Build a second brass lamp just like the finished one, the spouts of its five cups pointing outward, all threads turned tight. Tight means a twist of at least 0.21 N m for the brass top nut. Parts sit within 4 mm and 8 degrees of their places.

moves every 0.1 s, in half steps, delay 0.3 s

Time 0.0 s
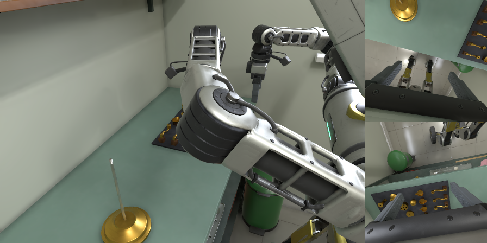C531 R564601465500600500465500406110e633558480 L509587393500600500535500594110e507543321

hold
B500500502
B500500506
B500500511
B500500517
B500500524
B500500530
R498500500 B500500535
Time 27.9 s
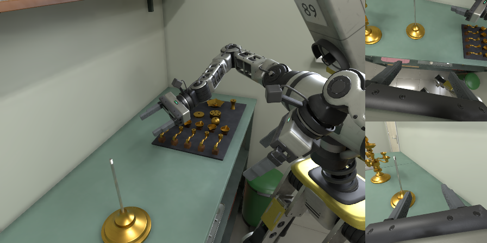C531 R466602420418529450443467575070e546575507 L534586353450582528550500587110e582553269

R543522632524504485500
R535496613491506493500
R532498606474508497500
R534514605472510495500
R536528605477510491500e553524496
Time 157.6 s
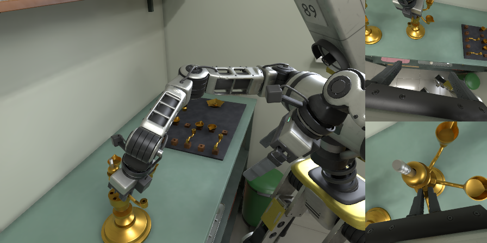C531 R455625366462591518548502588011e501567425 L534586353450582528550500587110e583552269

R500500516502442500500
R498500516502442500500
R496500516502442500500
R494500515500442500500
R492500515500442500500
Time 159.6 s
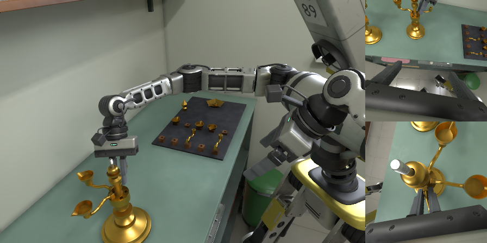C531 R448625377507591459401502488011e500577444 L534586353450582528549500587110e583552269

hold
hold
hold
R500500498500500500514
hold
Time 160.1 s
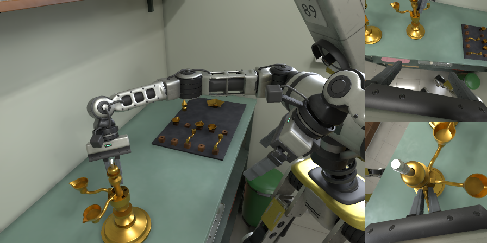C531 R447625377514591460405502470011e500577438 L534586353450582528550500587110e583552269

hold
hold
R500498502
R497490506
R497478510
R498466514500502500500
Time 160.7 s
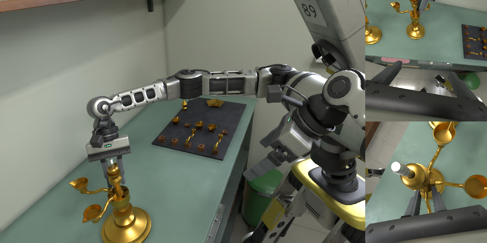C531 R447625376514591460405502470025e500577438 L534586353450582528550500587110e583552269

R505462527500508500500
R515462544498514500500
R526474566498524500500
R541488583496534500500
R551500595496536500500
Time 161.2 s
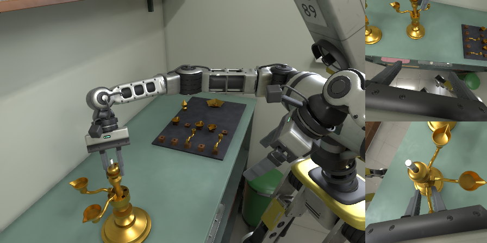C531 R447619380513591460404502473025e500574442 L534586353450582528550500587110e583552269

R559510600496534500500e563502632
R560518602496530500500
R560526602496524500500
R558534602498520500500
R558536602500516500500
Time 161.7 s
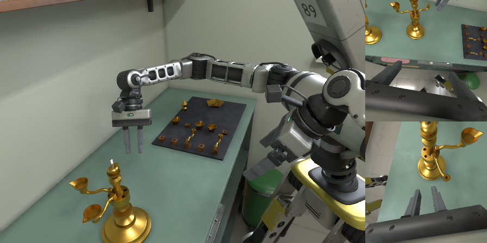C531 R459616402500590456400500501025e510574476 L534586353450582528550500587110e583552269

R558534602500514500500
R559534600498514498500
R559536600498514498500
R558536602498514500500e610502543
R559536600500514500500e611502533
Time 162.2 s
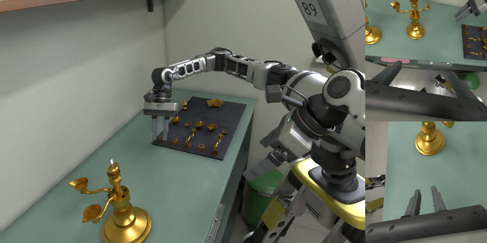C531 R476625432490589455402500521025e541577504 L534586353450582528550500587110e582552269

R559536598500514500500e604500522
R552538589498512500500e591498515
R542544573498510500500
R528548552500508500500
R517546530
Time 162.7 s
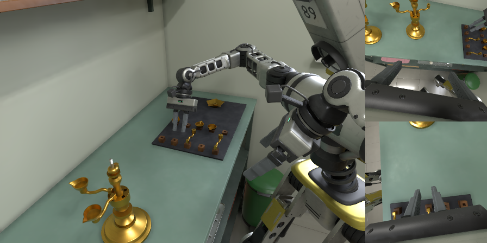C531 R492635459483588455406500534025e569577512 L534585353450582528550500587110e583553269

R509534513
R504522504
R500512500
hold
hold
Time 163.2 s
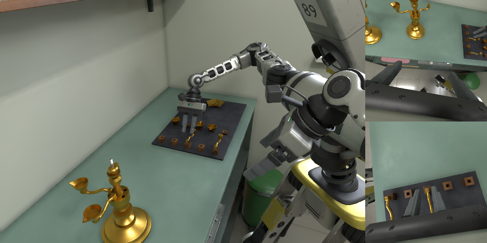C531 R498646469481587455408500538025e574576512 L534586353450582528550500587110e583552269

hold
R500504502
R502510502
R502520502
R502528502
R502530502
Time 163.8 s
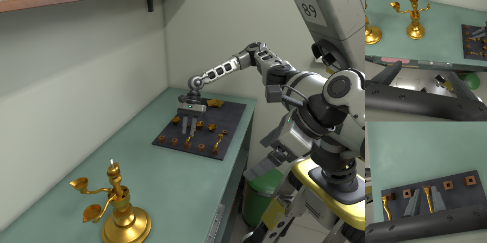C531 R498647469482588456408500538025e574576512 L534586353450582528550500587110e583552269

R502528500
R500520500
R500512500
hold
hold
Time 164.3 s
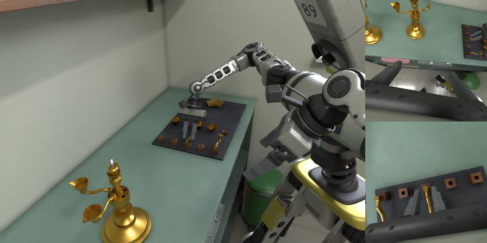C531 R498655470482588455408500538025e571576512 L534586353450582528550500587110e583552269

hold
R500500500500498500475
hold
hold
hold
R500498500
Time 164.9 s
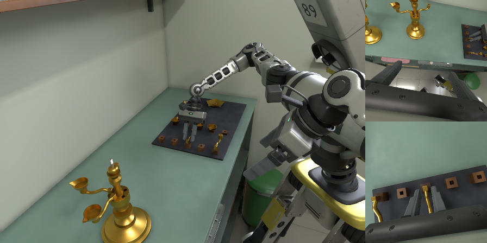C531 R498656470482588455407500538011e571576512 L534586353450582528550500587110e583552269

R500494500
R500484500
R500472500
R498460498500502500500e514500500
R497450492e514502500
R491442475500504500500e508504501
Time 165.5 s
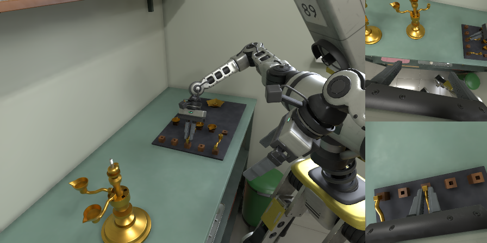C531 R498652470482588455407500538011e572576512 L534586353450582528550500587110e583552269

R483442454502508498500
R474450430502514498500
R466458409502516498500
R462462399502518500500
R460466395502520500500
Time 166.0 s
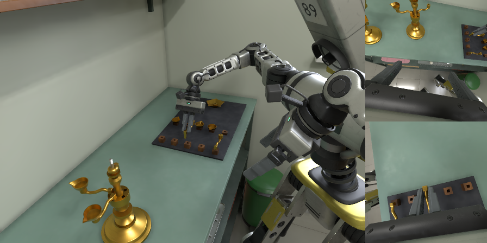C531 R496639462480588457409500542011e573576512 L534586353450582528550500587110e582552269

R460466393500522498500
R460466393500522498500
R460466395502522498500
R460466395502522498500
R460464393502522498500
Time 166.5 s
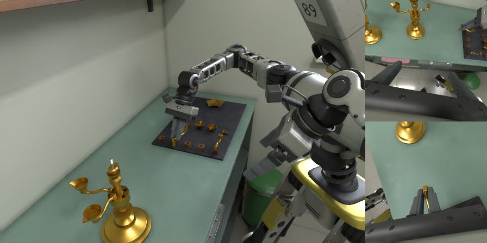C531 R484629432473589464420500559011e546577506 L534586353450582528549500587110e582552269

R460464393500520500500e399488416 Le500502500
R460466393500520500500
R460466395502522498500
R462470399502520498500
R461476407500516498500
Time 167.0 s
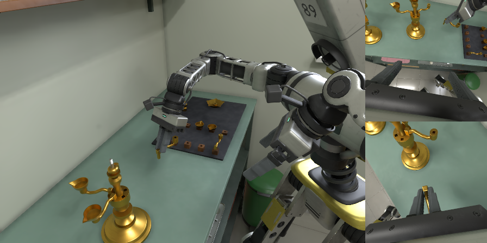C531 R473619403468590471433500574011e517576486 L534586353450582528549500587110e582552269

R461488421500512500500
R459504437500510500500
R461516455
R467520472
R478516485
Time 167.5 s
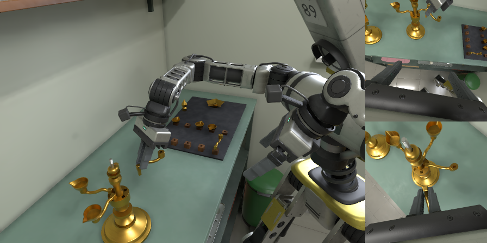C531 R462615379466591477444500583011e503573460 L534586353450582528549500587110e582552269

R487510494
R494504497
hold
hold
hold
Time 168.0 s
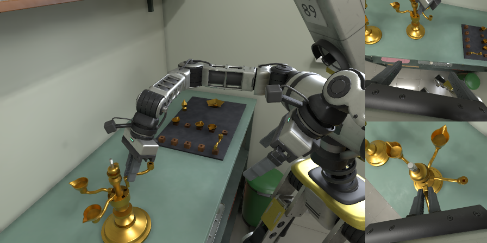C531 R457619375466591477444500583011e502575455 L534586353450582528550500587110e582552269

R496502500
R494502497
R493504495502500500500
R495504495
R496504496
R498506498
R500508500
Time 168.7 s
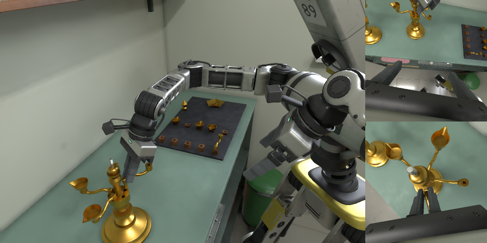C531 R455619374466591478444500583011e501575453 L534586353450582528550500587110e582553269

R502510502
R502516502
R500520500
R500518500e500498498
R500512500e500498500
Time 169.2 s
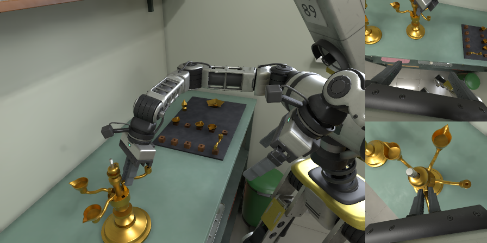C531 R455622374465591477444499583011e501576453 L534586353450582528550500587110e582553269

R500506500
hold
hold
R500500500500500500540
hold
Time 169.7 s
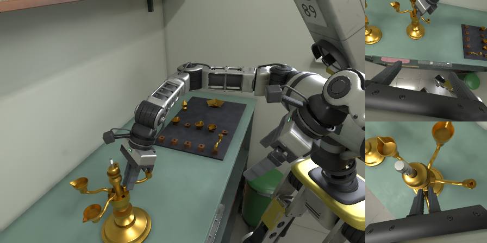C531 R455625374466591478444499583011e501577453 L534586353450582528550500587110e582553269

hold
hold
R502498502
R504492502
R505480505
R509468507
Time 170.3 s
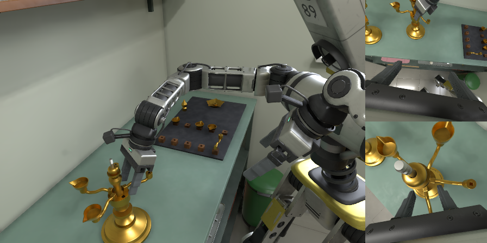C531 R455625374465591478444499583051e501577453 L534586353450582528550500587110e582553269

R516462520500498498500
R524462537502496496500
R531472558505494495500
R539484579505490495500
R543496596505488493500
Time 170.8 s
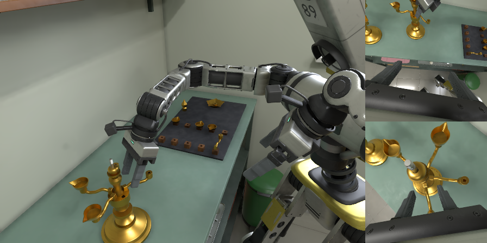C531 R458618377466591477444500583051e503573458 L534586353450582528550500587110e582553269

R544502604505486491500
R546508608507486491500
R548514608507484491500
R548520608507484491500
R546524608509486491500
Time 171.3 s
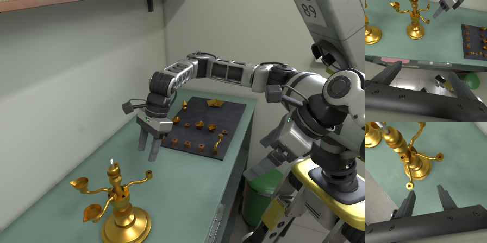C531 R469615401474594478435500576051e513574481 L534586353450582528550500587110e583553269

R546528608509486491500
R546528608509486493500
R546528608507486493500
R546528608509486493500
R546530606509486493500
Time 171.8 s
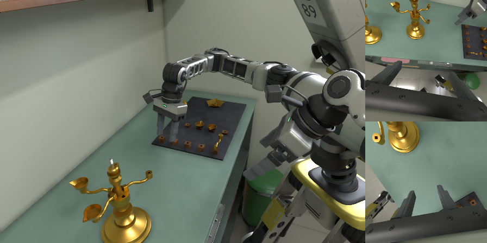C531 R482621430484597482426500567051e534577500 L534586353450582528550500587110e583553269

R544530606509486493500
R546528608509486493500e584502524
R546528608509486493500e582504518 Le498502500
R544528606509486493500e575502513
R544528608511486495500e572496506
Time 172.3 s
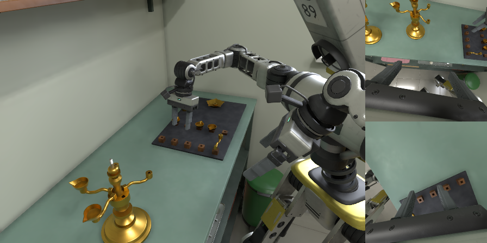C531 R493628456491599487418500557051e554577509 L534586353450582528550500587110e583553269

R544530608511486495500e568498504
R542528604509486495500
R538532591509488495500
R530540572508490497500
R520542549504492498500
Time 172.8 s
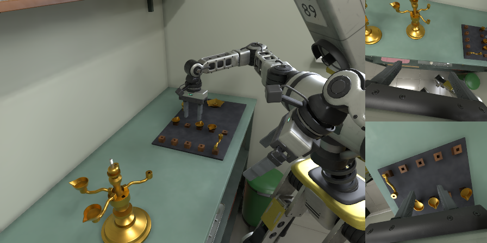C531 R505636486497600495411500546051e575577512 L534586353450582528550500587110e582553269

R511540527502496498500
R505532513
R500520504502500500500
R500510500
hold
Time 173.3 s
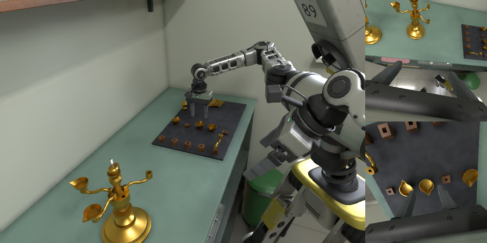C531 R512647503500600500408501538051e581575512 L534586353450582528550500587110e582553269

hold
hold
R500504500
R502510500
R502520502e498510502
R502528502
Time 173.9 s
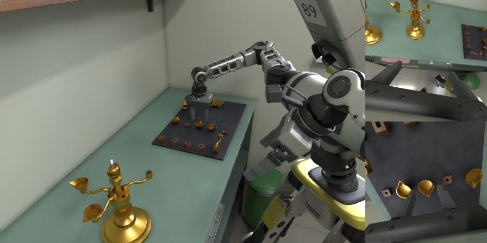C531 R512649503500600500408500538051e581575512 L534586353450582528550500587110e582553269

R500532502
R502530500
R500520500
R500510500
hold
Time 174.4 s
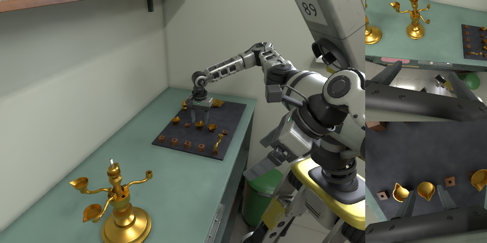C531 R512656504500600500408500538051e579576512 L534586353450582528550500587110e582553269

hold
hold
R500500500500500500460
R500500500500500500460
R500500500500500500460
R500500500500500500490
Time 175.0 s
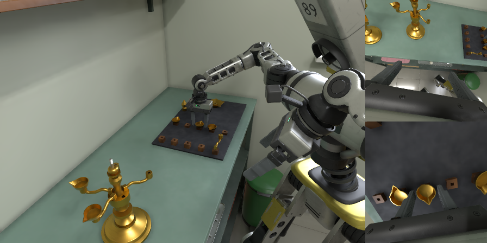C531 R513658504500600500408500538051e579576512 L534586353450582528550500587110e582553269

R500498500500500500490
R500492500500500500490
R500482500
R500468498
R497456490500502500500
R491446475500504500500
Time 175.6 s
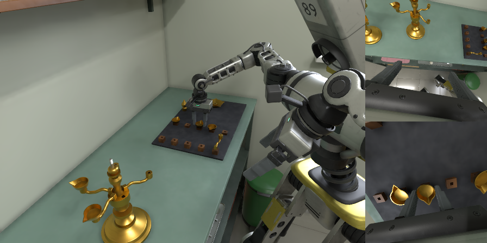C531 R513656504500600500408500538040e580576512 L534586353450582528550500587110e582553269

R482446452500506500500e488504501
R474452428500510500500e471510503
R466458411498514500500
R464462399498514500500
R462466393500514500500
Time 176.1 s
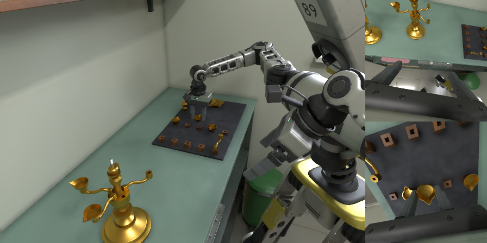C531 R510644496500600500409500542040e580575512 L534586353450582528550500587110e582553269

R462466393500516500500
R462466393498516502500
R460466393498516502500
R460464393498516500500
R460466393498516500500
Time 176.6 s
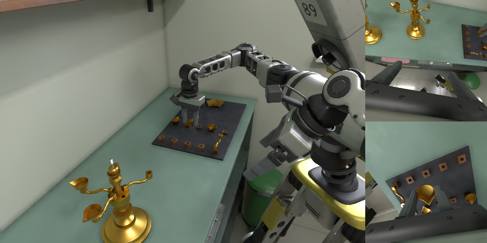C531 R499633465499600500417500555040e556577510 L534586353450582528549500587110e582553269

R462466393500514502500
R462466393500514502500
R462464393500516502500e410486427
R460466393498516500500e417478420
R460466393498516502500e424482412
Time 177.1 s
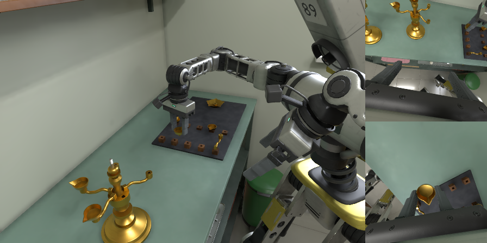C531 R489625439499600500424499565040e534577500 L534586353450582528549500587110e582553269

R462466393500516502500e432482407
R462466393500514502500
R462466393500514502500
R465472401498514502500
R470484416498512502500
